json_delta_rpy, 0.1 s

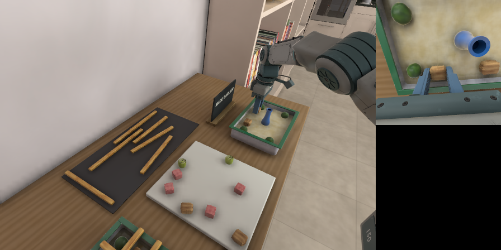R 559 -415 51, 0 0 -100, 9 100 0, 30. Base. Camera 458 387 537, 37 -70 -62, -87 -49 4

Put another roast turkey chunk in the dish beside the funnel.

{"arm": {"position": {"x": 0.2, "y": 0.0, "z": -1.0}, "grip": 0.26}}
